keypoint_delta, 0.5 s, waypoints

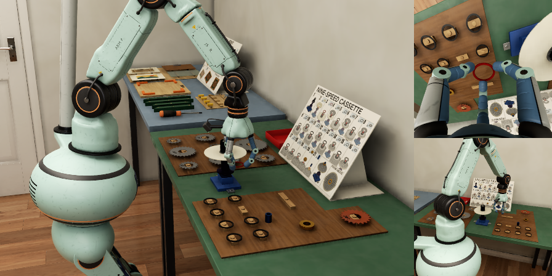R 85 589 1436, 0 100 0, 54 0 84, 38, tips 0 -26 147, 25 15 146, -23 14 147. Base. Camera 718, 0 33 94, 100 1 0

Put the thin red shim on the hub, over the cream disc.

R468437601526500512503497492t500502500i496498499m504498499 B500500500
